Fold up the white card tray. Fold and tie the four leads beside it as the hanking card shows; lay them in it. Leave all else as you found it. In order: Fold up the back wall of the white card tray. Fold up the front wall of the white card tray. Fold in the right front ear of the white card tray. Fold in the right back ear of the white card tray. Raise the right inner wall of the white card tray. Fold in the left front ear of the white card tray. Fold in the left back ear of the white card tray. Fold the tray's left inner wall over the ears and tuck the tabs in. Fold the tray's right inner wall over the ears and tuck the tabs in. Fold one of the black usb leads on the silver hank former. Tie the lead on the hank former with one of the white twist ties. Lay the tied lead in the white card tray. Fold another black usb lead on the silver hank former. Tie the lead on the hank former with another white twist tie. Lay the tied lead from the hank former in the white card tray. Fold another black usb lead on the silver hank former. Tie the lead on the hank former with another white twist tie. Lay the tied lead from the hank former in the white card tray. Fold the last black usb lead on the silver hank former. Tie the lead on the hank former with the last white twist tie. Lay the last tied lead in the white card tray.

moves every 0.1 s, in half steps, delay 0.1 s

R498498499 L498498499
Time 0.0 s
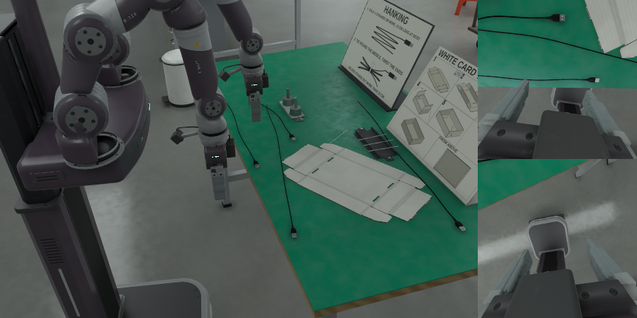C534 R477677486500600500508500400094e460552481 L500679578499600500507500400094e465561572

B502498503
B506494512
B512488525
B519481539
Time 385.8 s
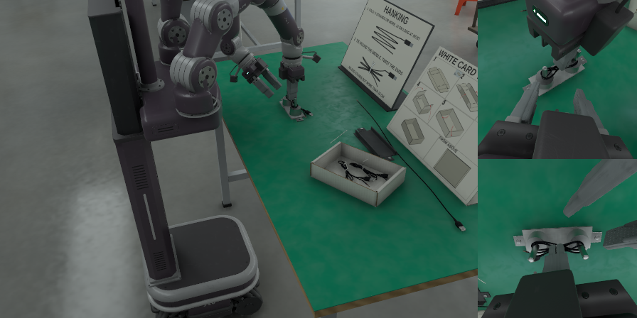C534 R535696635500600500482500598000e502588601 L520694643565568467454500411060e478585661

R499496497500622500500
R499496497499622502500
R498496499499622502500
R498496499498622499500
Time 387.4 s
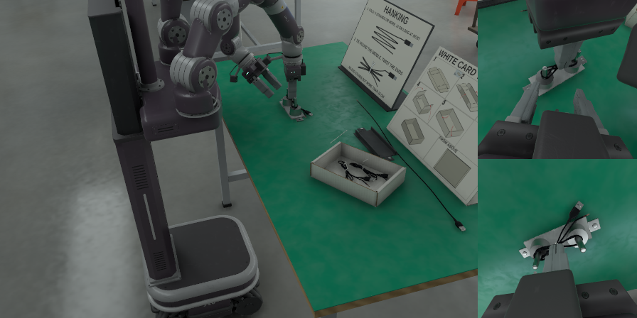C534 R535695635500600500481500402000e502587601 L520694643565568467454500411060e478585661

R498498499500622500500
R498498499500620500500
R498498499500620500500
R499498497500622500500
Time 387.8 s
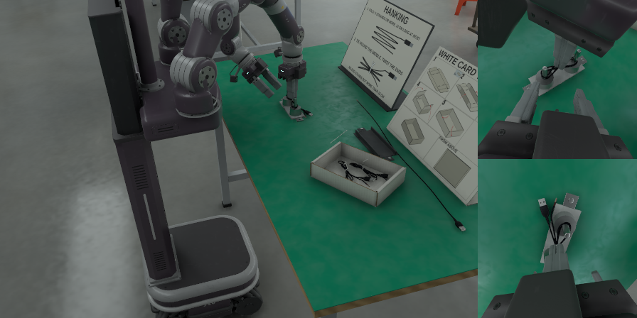C534 R535696635500600500412500452000e502587601 L520694643565568467454500411060e478585661

R499498497498622499500
R499498497498622499500
R498500499500612500520
R498498499500572500500
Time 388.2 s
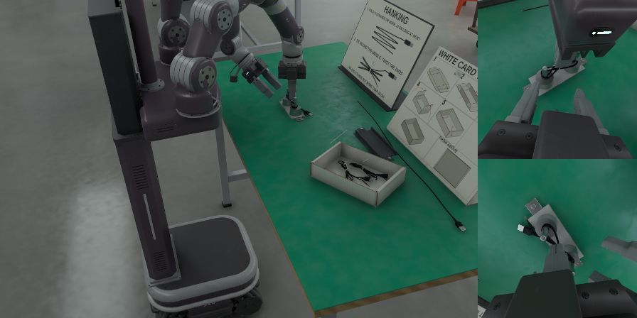C534 R535696635500600500406500535017e502587601 L520694643565568467454500411060e478585661

R498498499500528500500
R498498499
R498496499500500500510
R499476497
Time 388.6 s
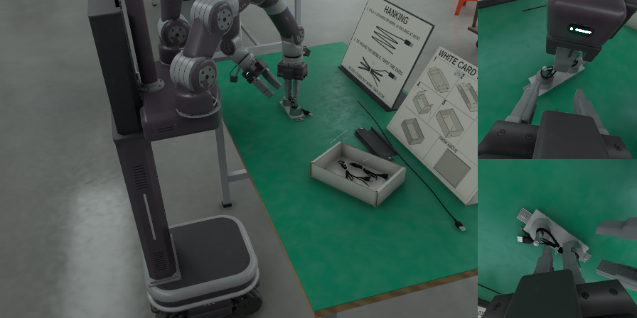C534 R535695635500600500412500547030e502587601 L520694643565568467454500411060e478585661

R499458497
R498466499
R498486499
hold
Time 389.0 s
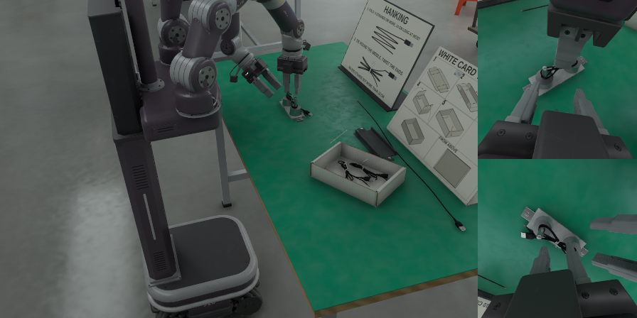C534 R535690635500600500411500546030e501584599 L520694642565568467454500411060e478585661

hold
R498498499501452498497
R498498499501402498497
R498498499500380500500
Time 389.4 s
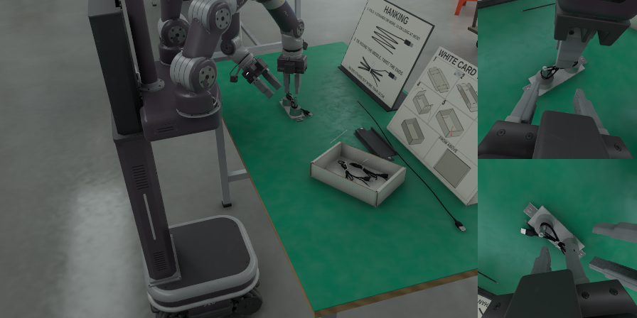C534 R535690635500600500401500515027e501584599 L520694643565568467454500411060e478585661

R498498499500380500500
R498498499502378501500
R499498497502378501500
R499498497500378500500
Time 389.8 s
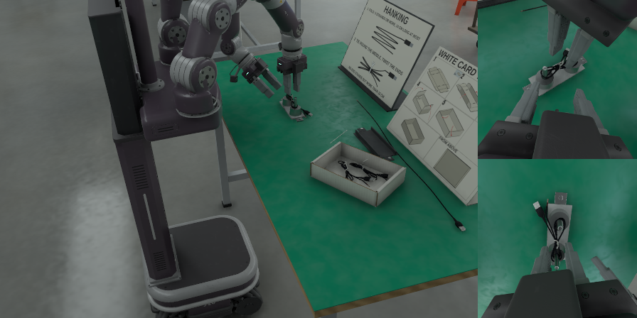C534 R535690635500600500425500433027e501584599 L520694643565568467454500411060e478585661

R498498499500378500500
R498498499500380500500
R499498497502380501500
R499498497502378501500
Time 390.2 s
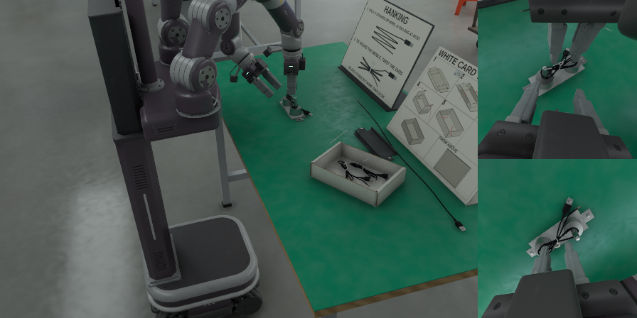C534 R535690635500600500503500400027e501584599 L520694643565568467454500411060e478585661

R499498497500378500500
R498498499501378498500
R498498499500378500500
R498498499500380500500
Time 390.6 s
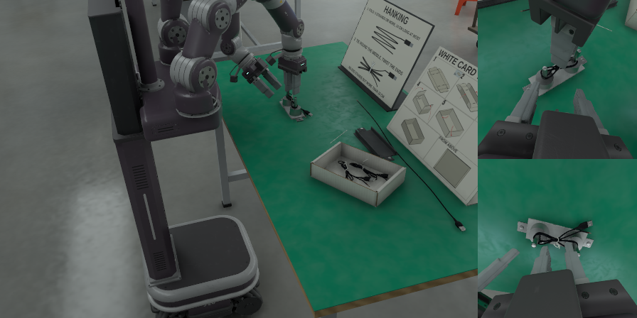C534 R535690635500600500579500439027e501584599 L520694643565568467454500411060e478585661

R499498497500380500500
R499498497502378501500
R499498497502378501500
R498498499501378498500
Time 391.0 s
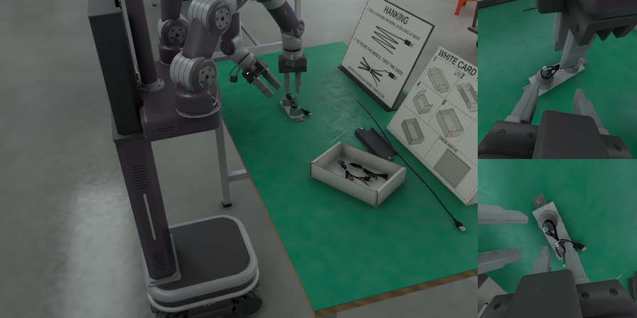C534 R535690635499600500598501522027e501584599 L520694643565568467454500411060e478585661

R498498499501378498500
R498498499500378500500
R499498497500380500500
R499498497500380500500
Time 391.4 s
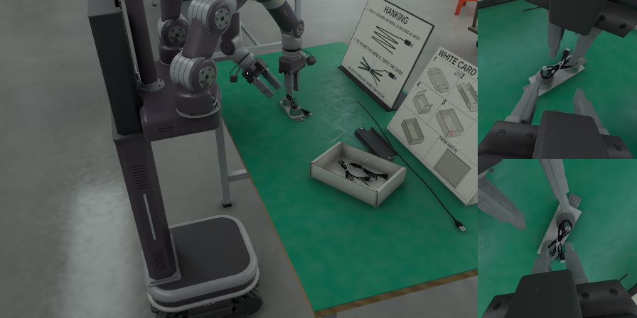C534 R535690635500600499536500593027e501584599 L520694643565568467454500411060e478585661

R498498499502378501500
R498498499502378501500
R498502499503386499500
R498512499501428498500
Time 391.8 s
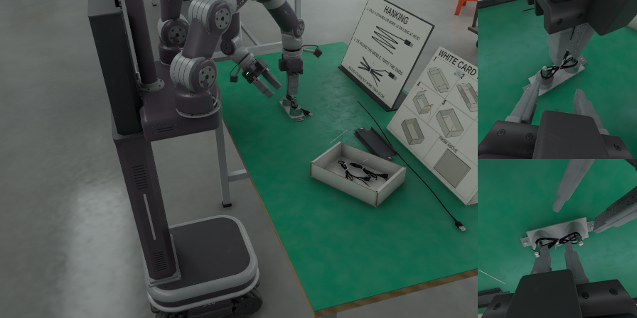C534 R535690635500600500462500593027e501584599 L520694643565568467454500411060e478585661

R499524497500472500500
R499532497
R499532497500500500473
R498518499
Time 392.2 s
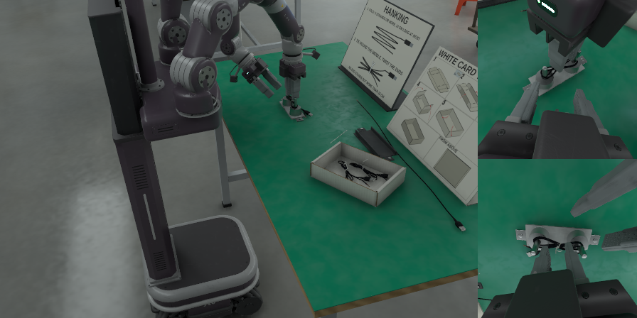C534 R535696635500600499451500587016e502588601 L520694643565568467454500411060e478585661

hold
hold
hold
hold
hold
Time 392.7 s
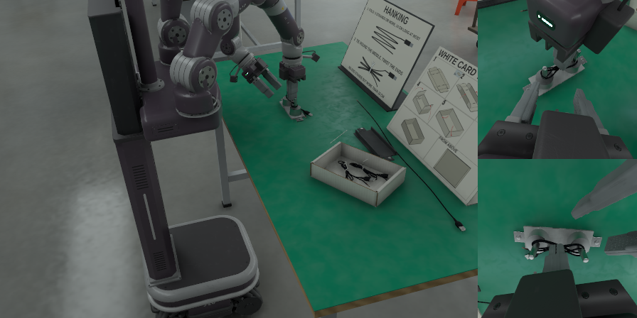C534 R535697635500600500451500587000e503588601 L520694643565568467454500411060e478585661

hold
R498498499500546500500
R498498499500594500500
R499498497500614500500
R499496497500614500500
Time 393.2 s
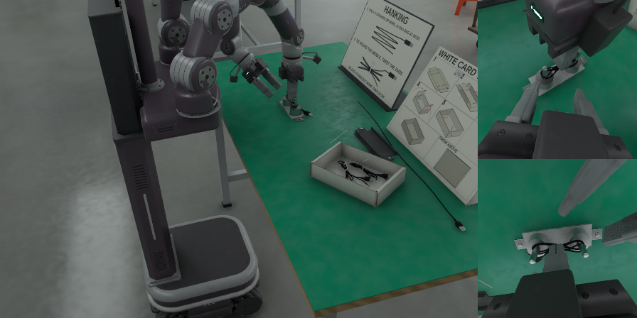C534 R535697635500600500491500600000e503588601 L520694643565568467454500411060e478585661

R498496499498616499500
R498496499498616499500
R498498499500616500500
R499496497500614500500
